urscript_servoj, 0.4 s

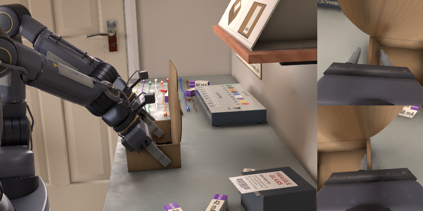R joints -20 17 7 114 -70 36 73, 507 -112 27, 65 -2 -76, -1 -100 1, 9. L joints -69 24 -51 113 -37 21 49, 511 96 41, 67 -1 -74, -1 -100 0, 57. Torso joints 288. Base. Camera 403 -1260 483, 8 96 -26, 99 -10 -5
servoj([-0.3406, 0.2999, 0.1171, 1.9984, -1.2173, 0.6359, 1.2736]) # right
rq_move(234) # right
servoj([-1.1958, 0.4257, -0.8889, 1.9744, -0.6491, 0.3672, 0.8626]) # left
rq_move(124) # left
set_torso([0.288])
set_base([0.000, 0.000, 0.0000])

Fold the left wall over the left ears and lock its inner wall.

servoj([-0.3495, 0.2989, 0.1082, 2.0121, -1.2653, 0.6259, 1.3176]) # right
rq_move(255) # right
servoj([-1.1537, 0.3662, -0.8896, 1.9863, -0.6621, 0.3734, 0.8014]) # left
rq_move(147) # left
set_base([0.000, 0.000, -0.0001])
